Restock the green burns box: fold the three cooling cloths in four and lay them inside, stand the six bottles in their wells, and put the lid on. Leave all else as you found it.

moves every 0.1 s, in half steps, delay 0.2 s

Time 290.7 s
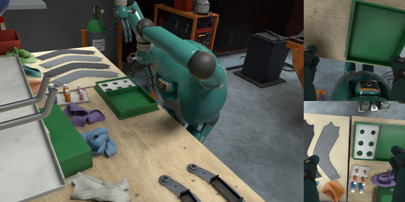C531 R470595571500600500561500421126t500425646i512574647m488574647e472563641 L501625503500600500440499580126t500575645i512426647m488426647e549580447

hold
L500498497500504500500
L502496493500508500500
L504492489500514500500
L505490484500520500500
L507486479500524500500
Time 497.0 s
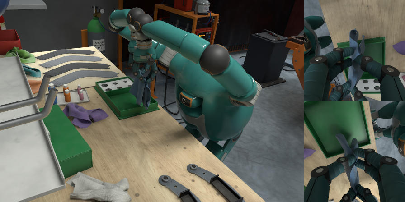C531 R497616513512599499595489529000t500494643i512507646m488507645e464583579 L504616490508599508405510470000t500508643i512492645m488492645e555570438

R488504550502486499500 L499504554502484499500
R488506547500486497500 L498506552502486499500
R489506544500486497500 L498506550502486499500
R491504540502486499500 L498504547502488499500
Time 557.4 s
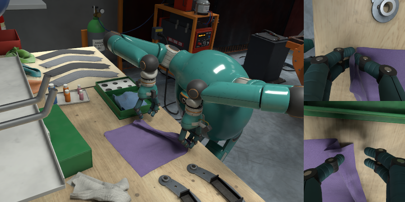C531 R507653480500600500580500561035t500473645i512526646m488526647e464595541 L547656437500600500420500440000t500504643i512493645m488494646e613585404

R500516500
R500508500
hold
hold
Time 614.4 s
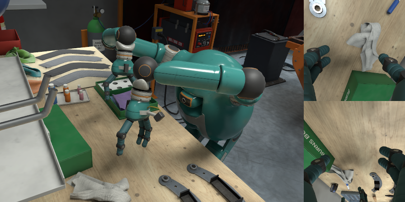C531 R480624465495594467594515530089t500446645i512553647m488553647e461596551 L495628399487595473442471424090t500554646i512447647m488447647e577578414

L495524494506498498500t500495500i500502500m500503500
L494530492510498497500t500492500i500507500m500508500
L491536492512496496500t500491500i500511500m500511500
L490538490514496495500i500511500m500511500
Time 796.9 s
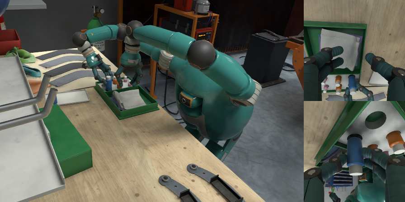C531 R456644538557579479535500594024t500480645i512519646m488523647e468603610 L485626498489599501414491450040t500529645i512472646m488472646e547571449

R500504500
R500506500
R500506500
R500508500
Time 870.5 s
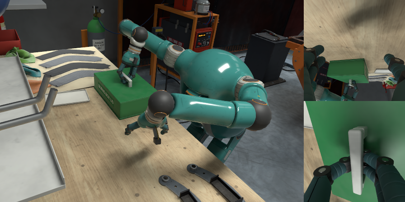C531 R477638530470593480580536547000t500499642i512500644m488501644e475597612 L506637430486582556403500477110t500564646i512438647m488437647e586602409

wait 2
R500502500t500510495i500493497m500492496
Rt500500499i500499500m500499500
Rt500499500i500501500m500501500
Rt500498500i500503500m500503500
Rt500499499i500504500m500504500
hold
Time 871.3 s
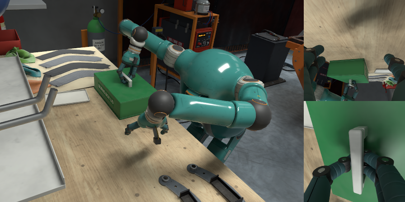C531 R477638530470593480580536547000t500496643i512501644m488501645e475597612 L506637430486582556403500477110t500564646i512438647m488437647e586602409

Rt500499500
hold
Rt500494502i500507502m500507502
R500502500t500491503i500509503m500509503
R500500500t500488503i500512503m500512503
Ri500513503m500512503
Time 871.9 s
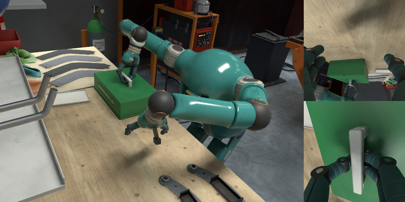C531 R477638530470593480580536547000t500494642i512504643m488504644e475597612 L506637430486582556403500477110t500564646i512438647m488437647e586602409

Rt500492501i500516503m500516502
R503502500i500516503m500516502
R504502502t500494501i500519504m500519503
R504504502t500496500i500519503m500517503
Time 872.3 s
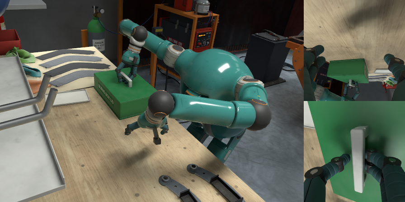C531 R477637529470593479580536547011t500483645i512511644m488512644e475596612 L506637430486582556403500477110t500564646i512438647m488437647e586602409

R505506504t500495500i500521503m500519503
R505506504t500496500i500520503m500518503
R504506505t500495500i500522503m500520502
Rt500496500i500521503m500519502
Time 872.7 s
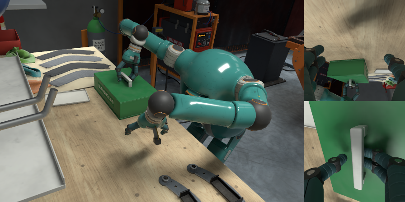C531 R478636530470593479580537547026t500477645i512520645m488521645e475596612 L506637430486582556403500477110t500564646i512438647m488437647e586602409

R505508504t500495500i500523502m500520502
Rt500496500i500522502m500519502
R505510504t500495500i500523501m500520501
R505510504t500496500i500522501
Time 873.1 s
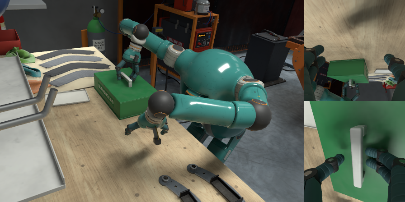C531 R478635530470593479580536547040t500472646i512529645m488530646e475596612 L506637430486582556403500477110t500564646i512438647m488437647e586602409

R505512504t500495500i500523501m500520501
R504512505t500496500i500521501
R504512505m500516501
hold
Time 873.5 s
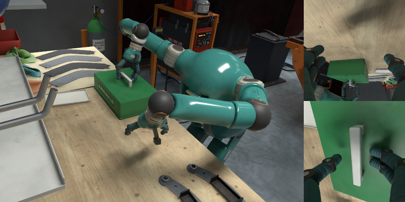C531 R479634530470593480580536547051t500467646i512535645m488536646e475596612 L506637430486582556403500477110t500564646i512438647m488437647e586602409

Ri500517501m500513501
Ri500516502m500511502
hold
Ri500515502m500510502
Ri500514502m500509501
R502512503t500499500i500505501m500502501
R502506503
R502496503t500498500i500507501m500503500
R501484502i500507501m500503500
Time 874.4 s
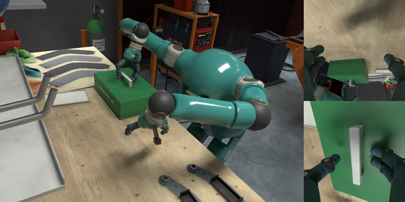C531 R479634530471593480581536547055t500465646i512536647m488538647e475595612 L506637430486582556403500477110t500564646i512438647m488437647e586602409

R500472500t500497500i500506500
R499464498t500498500i500498499m500498499
R499462498t500496500m500500499
R500464500
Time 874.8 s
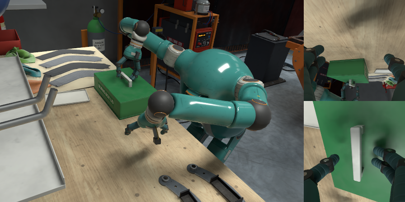C531 R480631531470593480581536547061t500463646i512543648m488540647e475595612 L506637430486582556403500477110t500564646i512438647m488437647e586602409

R498464501t500495500i500502500m500504500
R497466502t500496500
R495466506t500494500i500506500m500506500
R493466511
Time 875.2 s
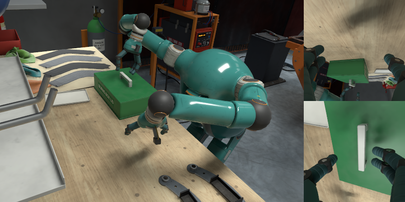C531 R479623531470593480580536547063t500459646i512540647m488540646e475593610 L506637430486582556403500477110t500564646i512438647m488437647e586602409

R491466512t500493500i500506500m500507500
R490466513
R488468514501500502500t500494500i500506500m500506500
R488472514
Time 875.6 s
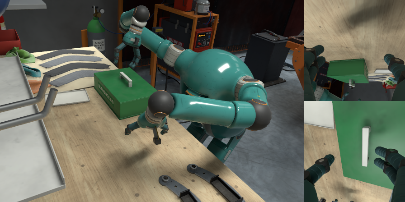C531 R478615533471593480580536547075t500453646i512546647m488546646e475592610 L506637430486582556403500477110t500564646i512438647m488437647e586602409

R489476511t500496500i500504500m500504500
R492482509
R495490506e505494504
Re505494504
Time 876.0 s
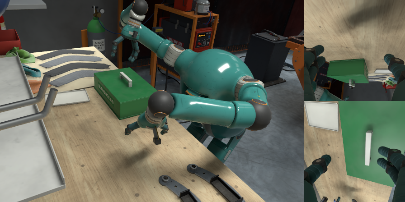C531 R476609536470593480580536548086t500448646i512551647m488551647e476591611 L506637430486582556403500477110t500564646i512438647m488437647e586602409

hold
hold
hold
hold
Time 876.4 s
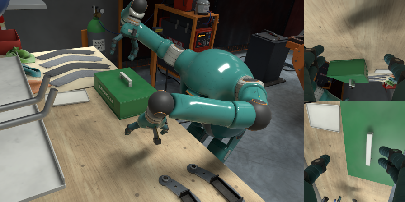C531 R475607537470593480580536548089t500446646i512552647m488553647e477590611 L506637430486582556403500477110t500564646i512438647m488437647e586602409

hold
hold
hold
hold
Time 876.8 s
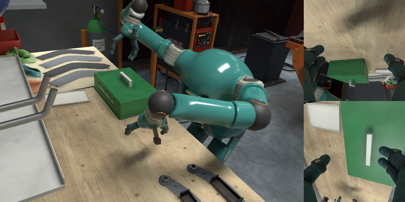C531 R475607537470593480580536548089t500446646i512552647m488553647e477590611 L506637430486582556403500477110t500564646i512438647m488437647e586602409

hold
hold
hold
hold
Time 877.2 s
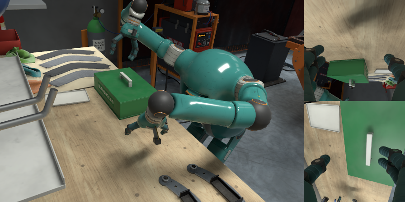C531 R475607537470593480580536548089t500446646i512552647m488553647e477590611 L506637430486582556403500477110t500564646i512438647m488437647e586602409

done
